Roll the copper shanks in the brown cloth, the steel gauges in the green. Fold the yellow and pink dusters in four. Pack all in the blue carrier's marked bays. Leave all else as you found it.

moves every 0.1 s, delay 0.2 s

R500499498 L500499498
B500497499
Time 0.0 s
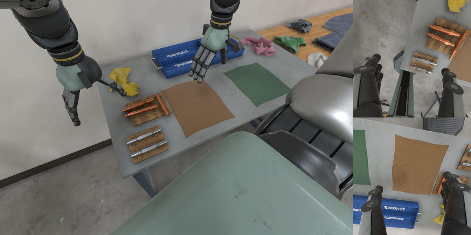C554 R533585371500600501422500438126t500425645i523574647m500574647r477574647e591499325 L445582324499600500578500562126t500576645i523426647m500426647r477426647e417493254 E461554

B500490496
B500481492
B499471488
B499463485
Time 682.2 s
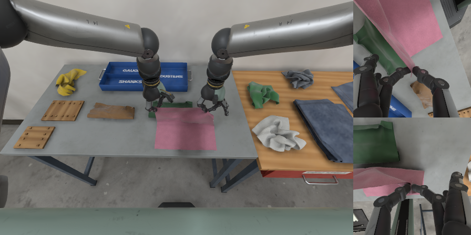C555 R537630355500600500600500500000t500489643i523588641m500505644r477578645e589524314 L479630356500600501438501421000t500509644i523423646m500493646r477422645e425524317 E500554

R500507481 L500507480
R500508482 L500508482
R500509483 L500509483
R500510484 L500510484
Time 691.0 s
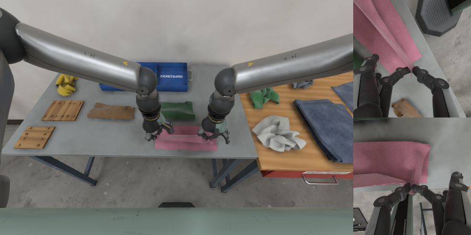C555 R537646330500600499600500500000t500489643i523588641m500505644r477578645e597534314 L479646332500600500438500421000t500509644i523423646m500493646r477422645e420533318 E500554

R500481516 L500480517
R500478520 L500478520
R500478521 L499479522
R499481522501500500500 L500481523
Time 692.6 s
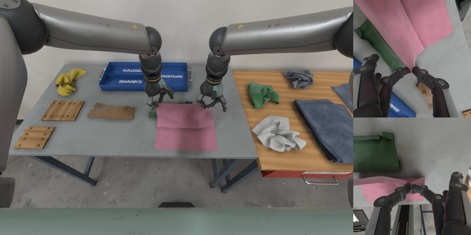C555 R537634364500600500600500500000t500489643i523588641m500505644r477578645e586529317 L479633366500600499438500421000t500509644i523423646m500493646r477422645e430529319 E500554

R500497468 L499497468
R500499472 L499500471
R500503477 L500503476
R500510480 L500509480
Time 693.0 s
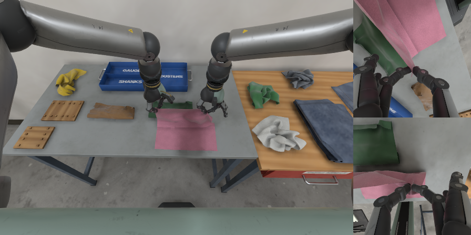C555 R537634355500600501600500500000t500489643i523588641m500505644r477578645e590528315 L479633357500600500438500421000t500509644i523423646m500493646r477422645e426526318 E500554

R500516481 L500516481
R500519482 L500520482
R500520482 L500521482
R500521481 L499520481e502512503
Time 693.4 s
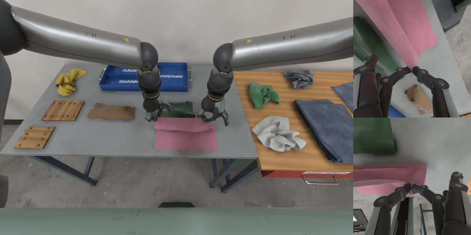C555 R537638346500600500600500500000t500489643i523588641m500505644r477578645e594530314 L479638348500600500438500421000t500509644i523423646m500493646r477422645e422528318 E500554

R500520481 L499520480e501510502
R499520479 L500520479500500500500
R500520478 L499520478
R500517481 L500516481
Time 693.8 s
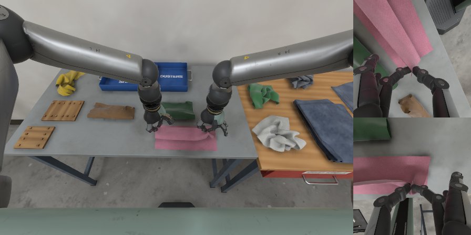C555 R537647338500600500600500500000t500489643i523588641m500505644r477578645e595535315 L479647340500600500438500421000t500509644i523423646m500493646r477422645e422533319 E500554

R500512486 L500513485
R500506492 L500506492
hold
hold
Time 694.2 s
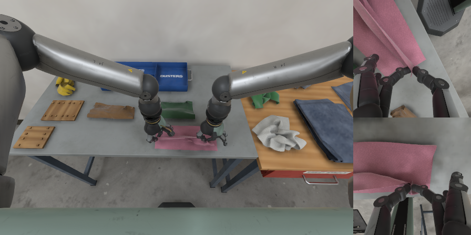C555 R537655330500600500600500500000t500489643i523588641m500505644r477578645e596540315 L479654333500600500438500421000t500509644i523423646m500493646r477422645e421538320 E500554

hold
R499494502 L499494502
R499488505e498490500 L499488506
R500481510 L500481510
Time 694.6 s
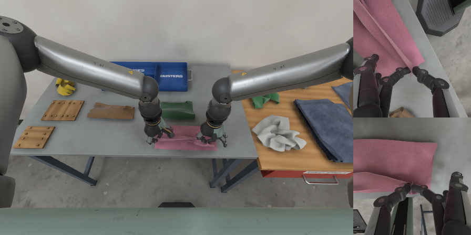C555 R537655330500600500600500500000t500489643i523588641m500505644r477578645e596541315 L479655332500600500438500421000t500509644i523423646m500493646r477422645e421539320 E500554

R500476513 L500476514
R500472517 L500472518
R500471520 L500471520e503482497
R499474521 L500474521e507485498
